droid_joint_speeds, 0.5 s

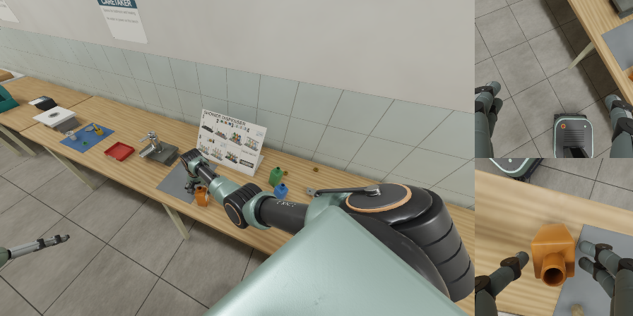R joints 39 -7 43 -5 -83 -42, 604 -169 930, 0 0 -100, 69 73 0, 63, tips 0 -41 146, 12 39 146, -12 39 147. L joints 17 29 126 35 -112 110, 501 302 1206, 42 -6 -91, -2 -100 5, 126, tips 0 75 145, 12 -74 147, -12 -74 147. Torso joints 916. Base. Head -35 47. Camera 120 -45 1677, 55 -39 -73, -58 -82 0

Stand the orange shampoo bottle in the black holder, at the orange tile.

[0.00, 0.00, -0.01, 0.00, 0.01, 0.00, 0.58, 0.000, 0.009, 0.000, 0.000, -0.011, 0.000, 0.000, -0.011, 0.000, 0.00, 0.00, 0.00, 0.00, 0.00, 0.00, 0.00, 0.000, 0.000, 0.000, 0.000, 0.000, 0.000, 0.000, 0.000, 0.000, 0.000, 0.000, 0.000, 0.000, 0.00, 0.00]
